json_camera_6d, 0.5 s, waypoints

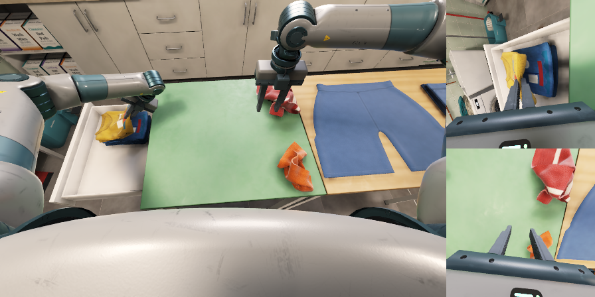R 154 -143 598, 0 45 89, 100 0 0, 50. L -438 -148 797, -69 36 62, 72 27 64, 6. Base. Head 0 63. Camera 1468, 0 -45 -89
{"right": {"position": [0.154, -0.143, 0.598], "rotation": [0.000, -0.894, 0.447, 1.000, 0.001, 0.001], "gripper": 0.050}, "left": {"position": [-0.438, -0.148, 0.797], "rotation": [-0.066, -0.893, 0.445, 0.716, 0.268, 0.644], "gripper": 0.006}, "base": [0.000, 0.000, 0.000], "head": [-0.001, 1.101]}

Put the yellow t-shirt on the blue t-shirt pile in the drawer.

{"right": {"position": [0.154, -0.143, 0.598], "rotation": [0.000, -0.894, 0.447, 1.000, 0.001, 0.000], "gripper": 0.050}, "left": {"position": [-0.423, -0.144, 0.807], "rotation": [-0.066, -0.891, 0.450, 0.753, 0.251, 0.608], "gripper": 0.006}, "base": [0.000, 0.000, 0.000], "head": [-0.001, 1.101]}
